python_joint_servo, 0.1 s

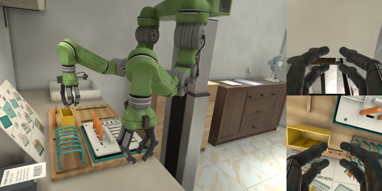R joints -18 14 55 46 114 154 28, 559 -38 958, -1 0 -100, -26 97 0, 21, tips 19 -19 147, 18 19 147, -18 18 147, -18 -18 147. L joints 36 -8 80 42 63 -151 26, 438 460 956, 0 0 -100, -100 1 0, 18, tips 18 16 146, 18 -17 147, -18 -17 147, -18 17 147. Torso joints 717. Base. Camera 653 882 1274, -45 -85 -28, -89 45 7
right.servo_j([-0.321, 0.251, 0.957, 0.799, 1.994, 2.695, 0.484])
right.gripper.move(0.021)
right.move_thumb(0.019, -0.019, 0.147)
right.move_index(0.018, 0.019, 0.147)
right.move_middle(-0.018, 0.018, 0.147)
right.move_ring(-0.018, -0.018, 0.147)
left.servo_j([0.634, -0.139, 1.392, 0.736, 1.098, -2.639, 0.455])
left.gripper.move(0.018)
left.move_thumb(0.018, 0.016, 0.146)
left.move_index(0.018, -0.017, 0.147)
left.move_middle(-0.018, -0.017, 0.147)
left.move_ring(-0.018, 0.017, 0.147)
torso.move(0.717)
base.move(0.000, 0.000, 0.000)

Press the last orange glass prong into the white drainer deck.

right.servo_j([-0.230, 0.422, 0.772, 0.774, 2.095, 2.572, 0.496])
right.move_ring(-0.018, -0.018, 0.146)
left.servo_j([0.636, -0.140, 1.394, 0.736, 1.099, -2.641, 0.455])
left.gripper.move(0.017)
left.move_ring(-0.018, 0.016, 0.147)
